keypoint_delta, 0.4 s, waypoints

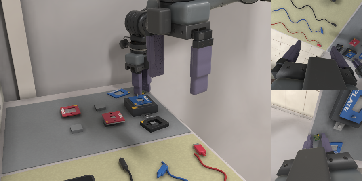R 6 371 925, 0 100 0, -67 0 -74, 30. L 60 177 492, 0 100 0, -57 0 82, 94. Camera 385, -1 38 93, 100 4 0

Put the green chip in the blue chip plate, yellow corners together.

R500502500488499486512499513 L500500500
